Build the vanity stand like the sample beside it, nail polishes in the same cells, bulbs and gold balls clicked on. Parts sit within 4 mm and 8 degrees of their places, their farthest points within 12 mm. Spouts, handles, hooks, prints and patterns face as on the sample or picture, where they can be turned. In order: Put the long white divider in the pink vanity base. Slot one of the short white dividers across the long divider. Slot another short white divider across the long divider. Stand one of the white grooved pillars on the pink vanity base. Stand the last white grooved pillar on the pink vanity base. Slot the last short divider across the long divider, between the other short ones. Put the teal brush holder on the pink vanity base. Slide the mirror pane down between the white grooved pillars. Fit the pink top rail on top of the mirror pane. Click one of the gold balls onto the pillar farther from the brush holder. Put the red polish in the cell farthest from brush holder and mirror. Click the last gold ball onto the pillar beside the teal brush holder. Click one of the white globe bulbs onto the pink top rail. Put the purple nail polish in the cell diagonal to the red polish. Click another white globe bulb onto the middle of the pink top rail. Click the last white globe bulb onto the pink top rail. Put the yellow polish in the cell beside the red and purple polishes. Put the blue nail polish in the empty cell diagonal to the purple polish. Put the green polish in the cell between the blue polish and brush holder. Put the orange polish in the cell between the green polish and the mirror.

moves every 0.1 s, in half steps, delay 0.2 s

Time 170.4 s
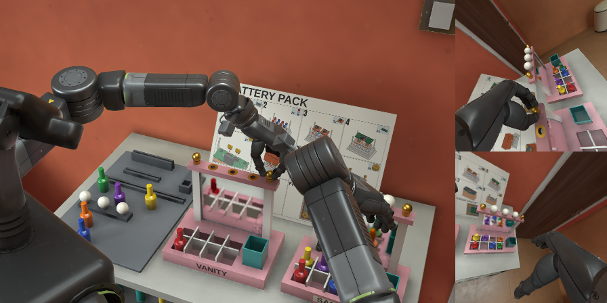C536 R549673428500600500585500553096t515488623i521606624m504606625r487607622l472604602e543653342 L521699502501600500401501512011t515468625i525442625m506440625r490457556l478458551e419652509

L494512502t504481494i496513496m499506498
L492518503t505469486i495519492m499512495r500501501l500500501
L491526505t507460478i494524488m499517491
L491534505t507460478r500500499
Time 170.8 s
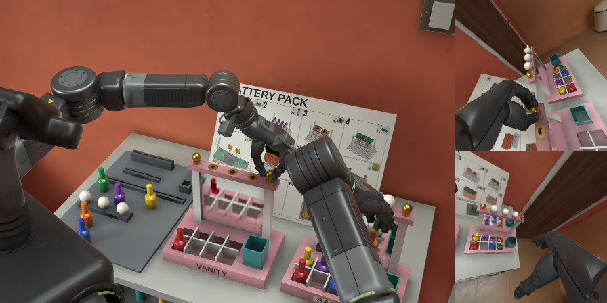C536 R549673428500600500585500553096t515488623i521606624m504606625r487607622l472604602e543653342 L521699502501600500401501512011t515467625i524442626m506441625r490457556l478458551e419652509

L491540505r500499499l500500499
L489544506t505460478i494521490m498518490
hold
L492544507
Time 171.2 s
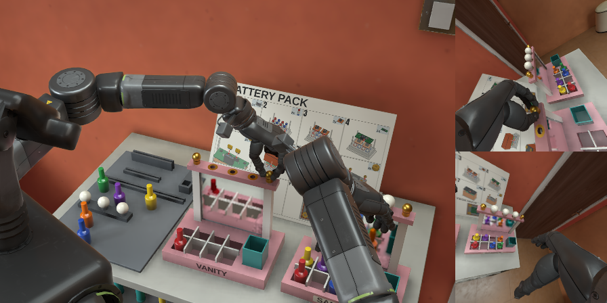C536 R549673427500600500585500553096t515488623i521606624m504606625r487607622l472604602e543653343 L521699502503600500401503512009t516466624i526443625m507440624r490457556l478458551e418653509

hold
hold
hold
L497528503
L499514503
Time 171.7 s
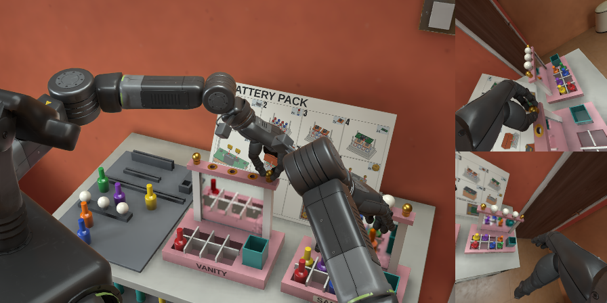C536 R549673427500600500585500553096t515488623i521606624m504606625r487607622l472604602e543653342 L521700503503600500401503512008t514465623i524442625m502441624r490457556l478458551e418654510

L500502500e507490495
L500494500
L499492498t506462479m503515492
hold
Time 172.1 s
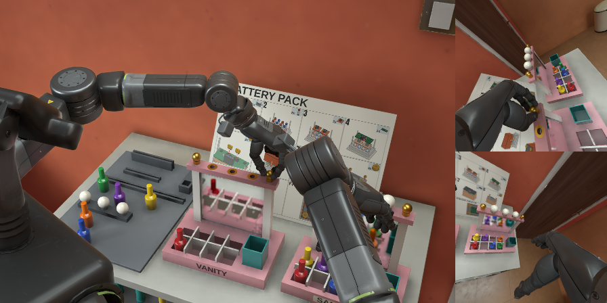C536 R549673428500600499585500553096t515488623i521606624m504606625r487607622l472604602e543653343 L521699502501600500401501512007t514465623i524442625m502443623r490457556l478458551e419653509

L497494499500500500500
Lt506461479i495524490m504515493
hold
Lt502479492i497513495m503509496
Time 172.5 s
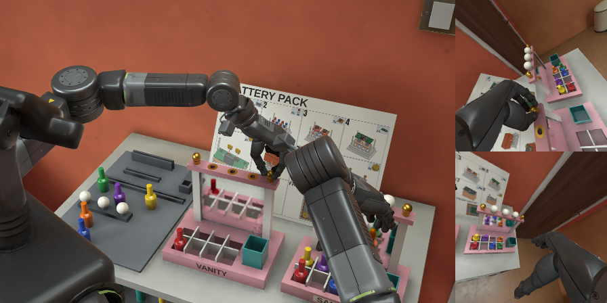C536 R549673428500600499585500553096t515488623i521606624m504606625r487607622l472604602e543653342 L521699502500600500401500512006t514464623i524442626m501444623r490457556l478458551e419652509

Lt499501500i500502499m498501499
Lt499502500i500501499m498500499
Lt499501499i500499499m498499499
Lt500501499i500498499m499498499
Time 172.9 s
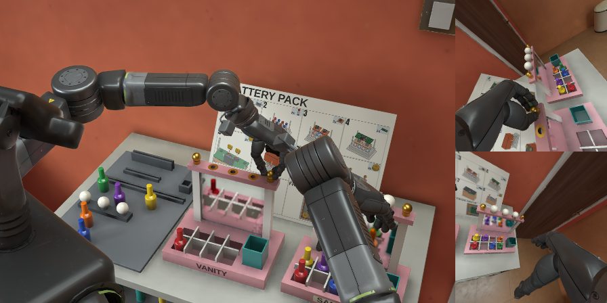C536 R549673428500600500585500553096t515488623i521606624m504606625r487607622l472604602e543653342 L521699502500600500401500512010t514466624i524441626m502443624r490457556l478458551e419652509

Lt500502499i500497499m499497499
Lt500508500i500491500m501489501r500500503l500501501
Lt501508501m503489502r500502506l501502505
Li499494500m505493501r500504505l501501504
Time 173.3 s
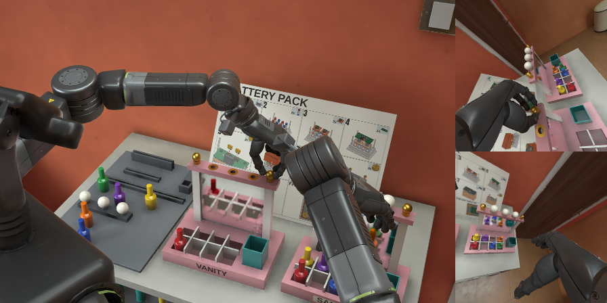C536 R549673428500600500585500553096t515488623i521606624m504606625r487607622l472604602e543653342 L521698502500600500401500512015t514469623i524438625m500440623r490457556l478458551e419652509

Lm504498501r500502505l500500504
L496488499r500499503l501501504
L494470500m501500500r500499503l501501504
L481454505500492500500t500506500i500495500m501494500r500500502
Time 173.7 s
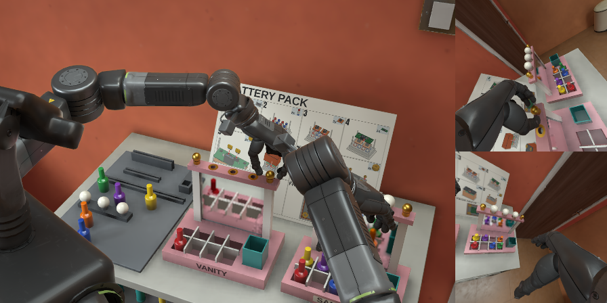C536 R549673428500600499585500553096t515488623i521606624m504606625r487607622l472604602e543653342 L521698502500600500401500512030t515476624i524430625m505431625r490460563l478460556e419652509

L455450512500480500500t500507500i500493500m501493500
L427458522500472500500r500501501e430460523
L402470529500470500500e405462526
L389482534500472500500m500499500e394474526
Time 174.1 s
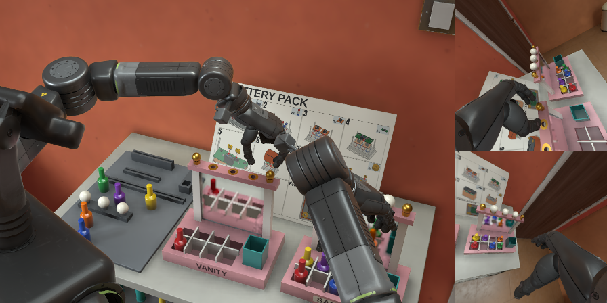C536 R550673428500600500585501553096t515488623i521606624m504606625r487607622l472604602e543653342 L516690504500600500400500503041t515481624i523425625m506425625r490459565l479461559e415647510

L385492535500474500500e390484521
L385498535500476500500
L386504533498478501500
L386506533498480501500
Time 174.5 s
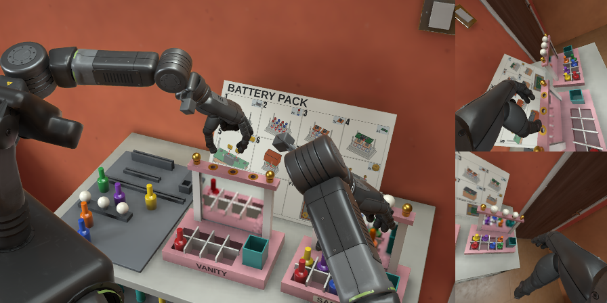C536 R549673428500600500585500553096t515488623i521606624m504606625r487607622l472604602e543653342 L497687510501600500401501486044t515483624i523423625m506423625r490460566l479461559e395641515

L386514533499480503500
L387518535501480502500
L389522534501482502500e396524484
L391528533500482500500e398528477
